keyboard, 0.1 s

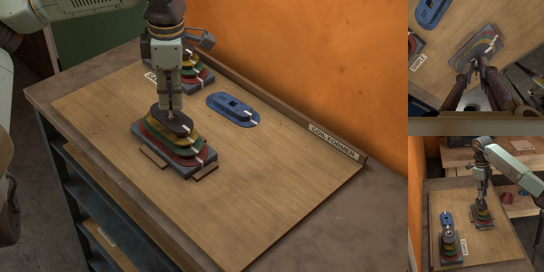R -64 585 716, 0 100 0, 2 0 -100, 16. Base. Camera 739, 0 69 72, 100 0 0

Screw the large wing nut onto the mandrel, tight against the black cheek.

> f2 w1 e1 x16
